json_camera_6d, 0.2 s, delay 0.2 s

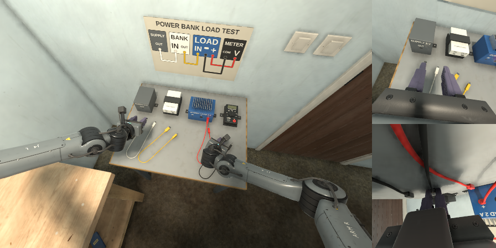R 188 92 846, 42 -24 88, -83 -49 26, 10. L -220 -19 757, 14 -36 92, 98 17 -9, 36. Base. Head 0 62. Camera 809, 0 -47 -88
{"right": {"position": [0.188, 0.092, 0.846], "rotation": [-0.370, 0.836, 0.405, -0.830, -0.494, 0.261], "gripper": 0.010}, "left": {"position": [-0.220, -0.019, 0.757], "rotation": [0.124, -0.917, -0.378, 0.982, 0.169, -0.087], "gripper": 0.036}, "base": [0.000, 0.000, 0.000], "head": [0.002, 1.084]}

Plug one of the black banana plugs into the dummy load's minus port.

{"right": {"position": [0.180, 0.074, 0.815], "rotation": [-0.347, 0.849, 0.398, -0.852, -0.463, 0.245], "gripper": 0.000}, "left": {"position": [-0.220, -0.019, 0.757], "rotation": [0.124, -0.917, -0.378, 0.982, 0.169, -0.087], "gripper": 0.036}, "base": [0.000, 0.000, 0.000], "head": [0.001, 1.084]}
